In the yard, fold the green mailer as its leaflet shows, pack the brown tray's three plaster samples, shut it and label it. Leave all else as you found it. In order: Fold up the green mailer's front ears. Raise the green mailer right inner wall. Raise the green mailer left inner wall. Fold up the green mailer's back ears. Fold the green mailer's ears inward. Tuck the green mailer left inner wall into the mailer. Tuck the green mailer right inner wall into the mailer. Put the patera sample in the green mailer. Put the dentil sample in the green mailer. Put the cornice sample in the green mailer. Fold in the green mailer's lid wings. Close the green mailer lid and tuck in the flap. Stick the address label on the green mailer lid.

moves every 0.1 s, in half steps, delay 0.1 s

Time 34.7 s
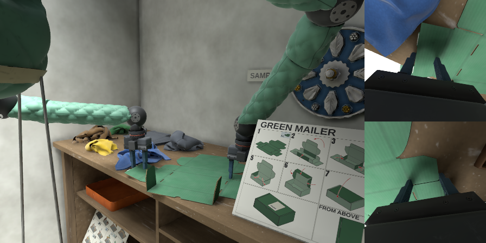C509 R557592484495600502591505460067e580451392 L455585503505600498591495460047e330517482

L536464482499502496507e528490509
R492500500 L540472481
R493500498 L541480480499502493500
L534492484493500481500
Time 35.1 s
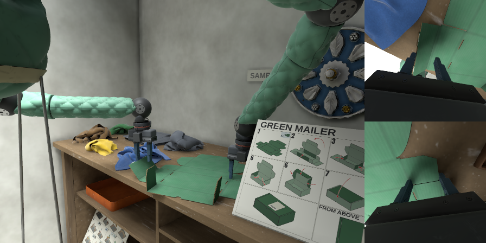C509 R557592484495600502591506460067e580451392 L462577501504600497591495460047e336515483

R496502499 L526502486486500469500
L536508482485502462500
L553516474485502462500
L563534470485500464500
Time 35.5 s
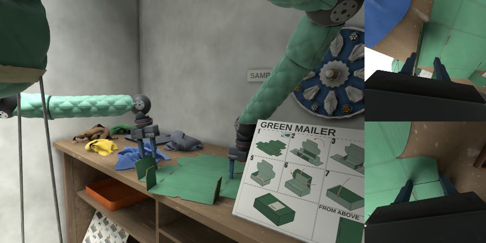C509 R558592484495600503591506460067e580451392 L469573498522597490589476461044e333519479

L553554474486500469500
L533576482492500480500e513536465
L524564485
L511536492
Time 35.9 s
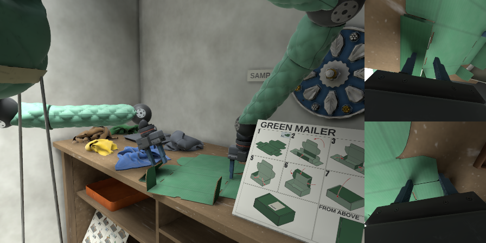C509 R558592484495600502591506460066e581451392 L479584493538591483583459463044e336526473

L501508496500500500500
L489464503505500511500
L480430511511500523500
L478418535511500526500
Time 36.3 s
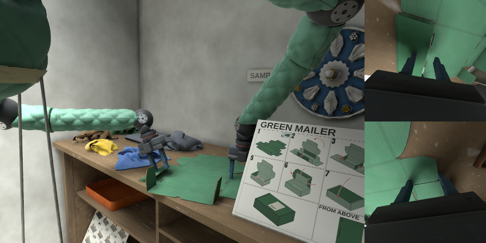C509 R558592484495600502591506460066e581451392 L479582493533593486585464462045e338523476

L479428556509500524500
L487448576508500520500e534444550
Re497500511 L497466586508500517500e543444545
L513490591508500520500
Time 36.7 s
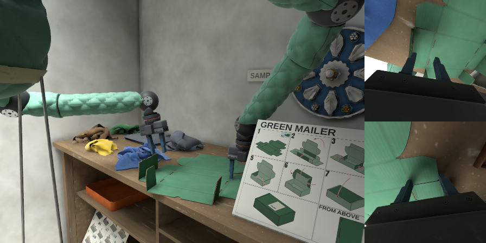C509 R558592484495600502591506460066e581451392 L476568506518598492590481460044e343512486

L525514587510500521500
L523550556507500513500
L511580528504500504500
L500602508
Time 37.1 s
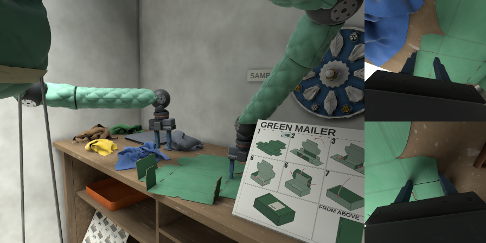C509 R558592484495600502591506460066e581450393 L480574521506600497591493460044e356508487

L499598501e529524475
L497574497
L500544497
L500520497
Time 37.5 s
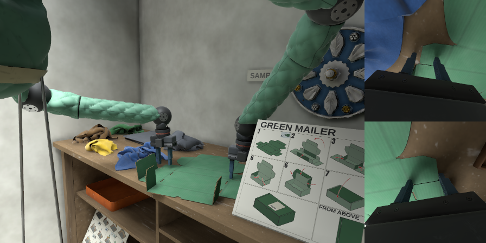C509 R558592484495600502591506460066e581450393 L480592522506600497591493459044e360512483

hold
hold
L503506497
R496500501 L509504497
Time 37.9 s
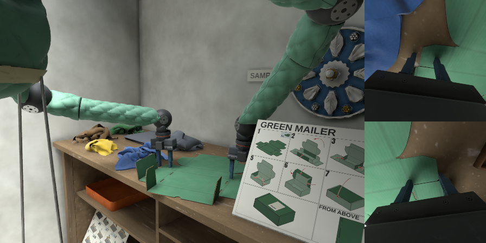C509 R558592484495600503591506460066e580451393 L481592522506600497591494459045e361512483

L513504496
R493502501 L514504495
R493502498501502501500 L511504497500502497500
R490502498501504501500 L508504506500506497500
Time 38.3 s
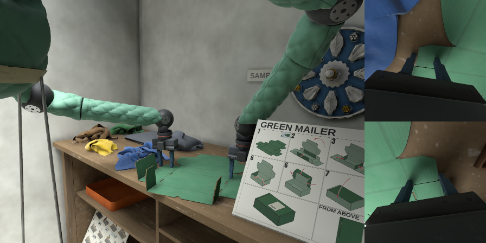C509 R557592484495600503591506460066e580451393 L483592522505600498591494460046e363512482

R483502497500512503500 L509504527500514497500
R475502494500520503500 L512504544500522497500
R469502494500526503500 L515504553499526496500
R468502495500524503500 L515504550500524497500
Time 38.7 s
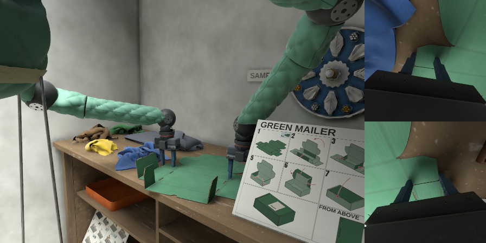C509 R555592483495600503586506449068e581451392 L485592529505600496586494449045e369508483

R473502495501518501500 L511504537500518497500
R482500498 L507504519500510497500
R486498500 L503500506
R490494501 L503496500
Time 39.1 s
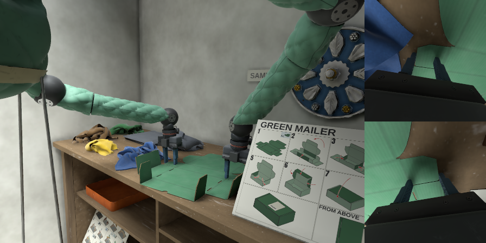C509 R552592482496600503582505443067e581451392 L487592534504600496581494442045e374505484

R490480504 L503484494e503492506
R490466504 L506468492e500488508
R484460507501502501500 L509460489e503488509
R480462508 L513460485e506488506
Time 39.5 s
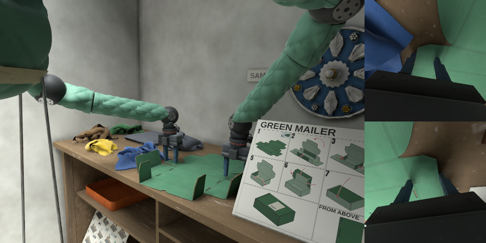C509 R551587483496600503581506442068e582449390 L487587534504600496581494442046e372504486

R479464512 L517464483
R474466517 L522468479
R471470519 L526472478
R469476519e495496518 L527478476499502496500
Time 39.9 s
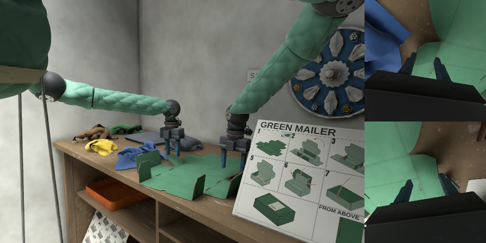C509 R548580485496600503581505441068e582446390 L490580532504600497581495442047e373501487

R474490517507498510500e498498507 L523490478493502490500
R477500514511498517500 L520504481489502483500
R467500521515500521500 L530504474485500479500
R447494534518500524507 L547500460482500476506
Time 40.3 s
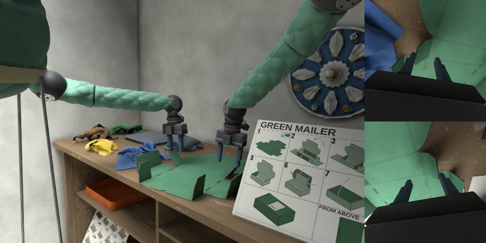C509 R545576487491599506581511442069e582445389 L493576530509599493581489442048e373502487

R436504543522498532500 L559510452478500471500
R441526540523498533500 L555534456478500471500
R451550533522498532500 L546556461479500473500
R464568523519500526500e489550508 L533572471483500477500
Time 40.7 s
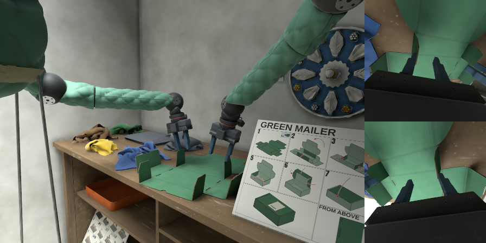C509 R533572496475595518577531444061e582449390 L505573521526595481577468444039e377507481

R476578515512500519500e486548517 L519582482489500486500
R477546511 L514546483
R484528498 L499528487
R492502494501500499530 L493506493501500499460
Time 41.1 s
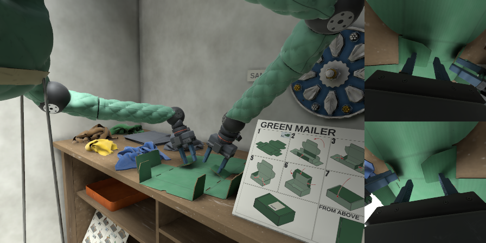C509 R530586499466591524574542447066e579456393 L510587518533591475574458447044e380512476

R510462487493500487500 L490478501506500506460
R523428478485498479500 L487452507510500513460e498470527
R522422474486490477500 L481438507511500514479e491464534
R512442469490482481500 L472442505511500514500
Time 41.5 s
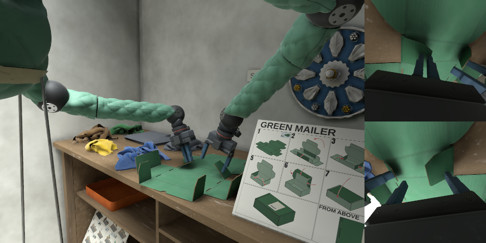C509 R532577496474595518578531446096e582447391 L508581519528594480576465445000e377508481

R503462472496472487500 L462446504508500514500
R499478476499466490500 L456450501508500511500
R498486480500464492500e501488501 L446462493506500509500
R492490483500462494500e498492510 L442470486504500507500
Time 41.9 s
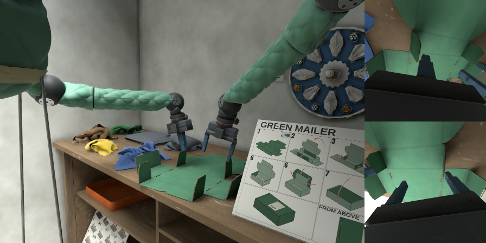C509 R533569491480597511590522463096e583443388 L500570520520597486579476443000e369505486

R488494484500462494500 L440478480504500507500
R483498483502464493500 L443482472504500507500
R480502486502464493500 L447490459503500506500
R478506488502462493500 L451496450503500506500
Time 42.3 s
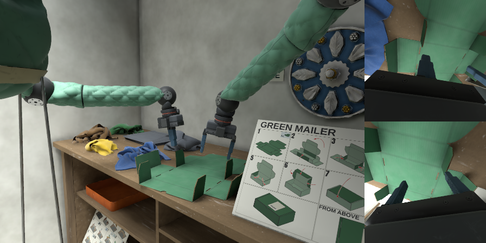C509 R531568487482598507598518488096e583443389 L488565515515598490580482442000e356506488

R473510492502464493500 L454502447503500506500e460510499
R470514492500464492500 L457502444503500506500e463508499
R468516492499464493500 L459502446503500506500
R468516495500464494500e488502537 L459502445503500506500
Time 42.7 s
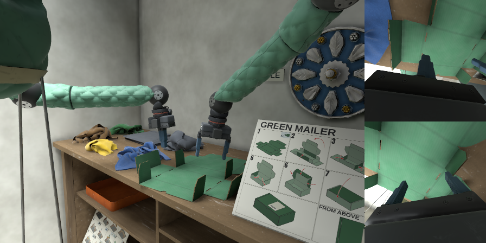C509 R526571486486599503598513515096e581444394 L479565504511599492580486442000e347509488

R469518494502464493500 L457502444503500506500
R469516497502464493500 L459504443503500506500
R470518495502464493500 L457504444503500506500
R472518497502464493500 L460504444
